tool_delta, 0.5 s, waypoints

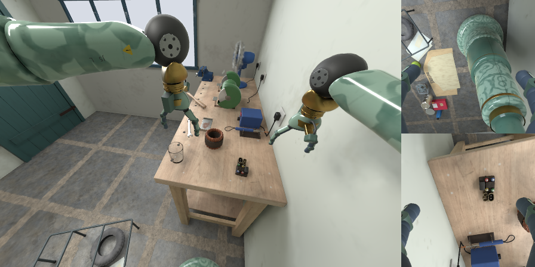R 224 253 233, 1 100 3, -95 0 32, 72, tips 0 -42 97, 0 41 98. L -48 208 246, 1 100 0, 94 -1 -34, 71, tips 0 42 97, 0 -40 97. Camera 611, 0 67 74, 100 0 0

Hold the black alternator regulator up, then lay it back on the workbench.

R440534505499466498488t500506499i500491500 L546518446486504531477t500487499i500513499
